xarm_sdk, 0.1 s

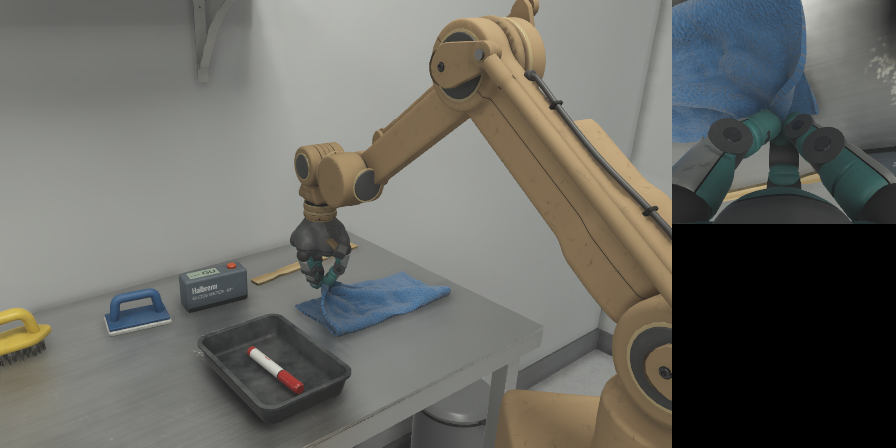R 453 -512 75, 0 0 -100, 100 0 0, 1, tips 0 -14 120, 9 5 119, -7 4 118. Camera 296 486 568, 12 -93 -36, -99 -13 1
arm.set_servo_cartesian([453.5, -511.8, 75.3, 179.9, 0.1, 89.9])
arm.set_gripper_position(4)
arm.move_thumb(0.0, -14.1, 119.6)
arm.move_index(8.5, 4.9, 119.2)
arm.move_middle(-7.2, 4.2, 118.4)

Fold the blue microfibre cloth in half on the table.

arm.set_servo_cartesian([455.0, -513.1, 64.4, 179.9, 0.1, 89.9])
arm.set_gripper_position(2)
arm.move_thumb(0.0, -9.0, 116.6)
arm.move_index(-0.3, 0.0, 112.4)
arm.move_middle(0.1, 0.1, 112.5)
